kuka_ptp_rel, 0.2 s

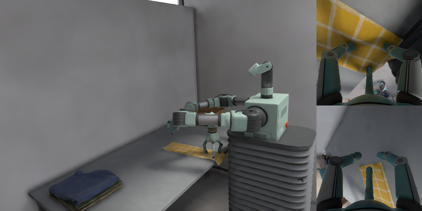R joints 85 16 -91 65 -111 50 4, 718 21 867, 48 49 -73, -64 -37 -67, 43, tips 0 -29 147, 25 15 147, -25 15 147. L joints 94 27 -108 135 -127 91 -38, 325 92 796, 0 0 -100, -49 -87 0, 76, tips 0 46 147, 39 -23 146, -41 -23 147. Torso joints 269. Base. Camera -322 1380 1492, 63 -74 -24, -77 -63 -8

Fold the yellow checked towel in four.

L: PTP_REL {A1 0.31, A2 -0.03, A3 0.30, A4 0.25, A5 0.38, A6 0.19, A7 0.09}
L: GRIP(76.5)
L: SET_middle({middle_x 0.9, middle_y -0.9, middle_z 0.1})
